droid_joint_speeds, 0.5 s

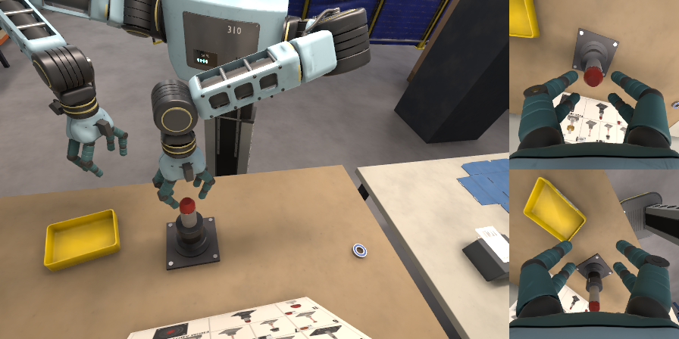R joints 123 53 -125 117 -76 75 72, 423 -212 1082, 0 0 -100, -96 27 0, 59, tips 19 -38 131, 19 38 131, -19 38 131, -19 -38 131. L joints 113 9 -117 83 -64 72 -169, 481 1 1080, 0 0 -100, -59 81 0, 44, tips 19 31 131, 19 -30 131, -19 -30 131, -19 30 131. Torso joints 800. Base. Camera 814 144 1544, -69 0 -73, -12 99 11

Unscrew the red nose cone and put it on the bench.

[0.00, 0.00, 0.00, 0.01, 0.00, 0.00, 0.00, 0.46, 0.000, 0.000, 0.000, 0.000, 0.000, 0.000, 0.000, 0.000, 0.000, 0.000, 0.000, 0.000, -0.11, -0.02, -0.05, -0.02, -0.08, -0.08, 0.02, 0.80, 0.000, -0.018, -0.002, 0.000, 0.019, -0.004, 0.000, 0.019, -0.004, 0.000, -0.019, -0.004, 0.000, 0.000, 0.000, 0.000]
